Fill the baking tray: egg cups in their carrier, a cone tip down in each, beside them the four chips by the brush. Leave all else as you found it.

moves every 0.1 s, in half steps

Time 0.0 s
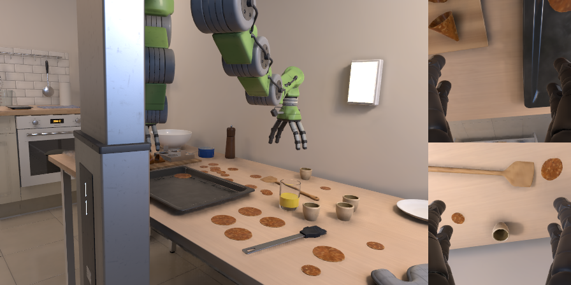C510 R573553568500600500444500583126t518426647i518574647m482574647r482426647e537501500 L429564589500600500556500417126t518574647i518426647m482426647r482574647e449520517

R500498497 L500498497
Lt500502499i500498499m500498499r500502499
Lt500510495i500490495m500490495r500510495
Lt500519488i500480489m500480489r500520489
Lt500523483i500475484m500475484r500525484
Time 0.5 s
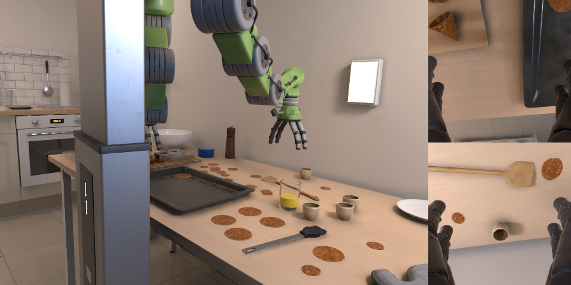C510 R573553568500600500444501583126t518426647i518574647m482574647r482426647e537501501 L429564589500600500556500417126t518587639i518413640m482413640r482587640e449520517

Lt500518485i500480486m500480486r500520486
hold
hold
hold
R501498493 L502500501500502500500t500500501
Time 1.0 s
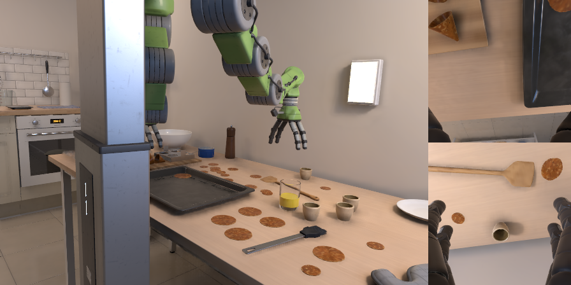C510 R573553568500600500444501583126t518426647i518574647m482574647r482426647e537501501 L429564589500600500556500417126t518601627i518398629m482398629r482602629e449520517

R504500472t500506500i500494500m500494500r500506500 L505500519500514500500t500494505i500507504m500507504r500493504
R512504446t500512500i500489500m500489500r500511500 L513502543500528500500t500489509i500512507m500512507r500488507
R522510416i500489500m500489500r500511500 L521504574501544498500t500495503i500508506m500508506r500492506
R528512392t500509499i500489499m500489499r500511499 L529508596501556498500t500497502i500501500m500501500r500499500
R531512378t500506500i500489500m500489500r500511500 L532506608503566500500t500497503i500503502m500503502r500497502
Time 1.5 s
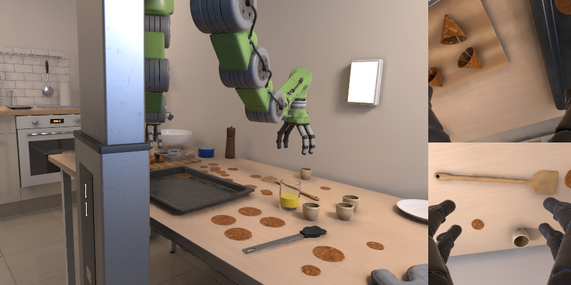C510 R578555550501600501444500583104t518440647i518559647m482559647r482441647e537513490 L434566606500600499524499403126t518594633i518407634m482407634r482594634e446521530

R534512374t500505500i500489500m500489500r500511500 L534506613503568500500t500489507i500516508m500516508r500484508
R534514374t500506500i500488500m500488500r500512500 L533506614503568500500t500499501i500501500m500501500r500499500
R532514373t500507500i500489500m500489500r500511500 L535508615503570500500t500501500i500500499m500500499r500500499
R532514373t500508500i500489500m500489500r500511500 L535508615503570500500t500503498i500494497m500494497r500506497
R532514373t500508500i500488500m500488500r500512500 L533506614503570500500i500498499m500498499r500502499
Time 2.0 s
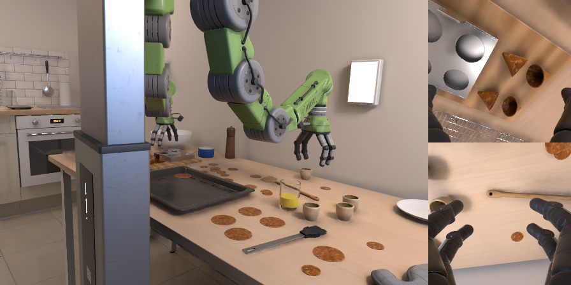C510 R586559518500600501444500583077t518450647i518543647m482543647r482457647e535524469 L443569636500600498463498407126t518590636i518410636m482410636r482590636e446518558

R534514372t500508500i500490500m500490500r500510500 L532504608503566500500
R534514372t500509500i500495500m500495500r500505500 L531504600504560498500
R532514373t500509500i500497500m500497500r500503500 L524504577506548499500
R532514373t500509500 L514502551506532499500
R533512376t500507499i500486498m500486498r500514498 L507500523504516501500
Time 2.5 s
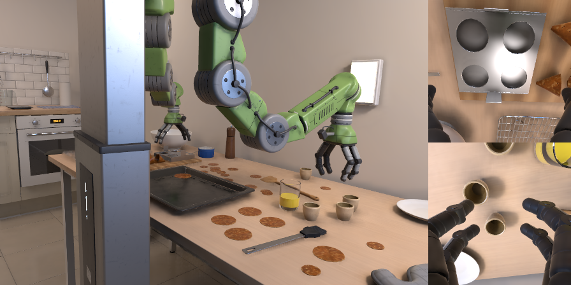C510 R595562487500600500444500583056t518463647i518535647m482535647r482465647e532527453 L449570657500600499428499431126t518589636i518410636m482410636r482590636e448509579

R530512386500500500500t500501500i500499500m500499500r500501500 L502496507
R523510412t500505499i500494499m500494499r500506499
R515508438t500500501i500506501m500506501r500494501
R507502468t500501500
hold
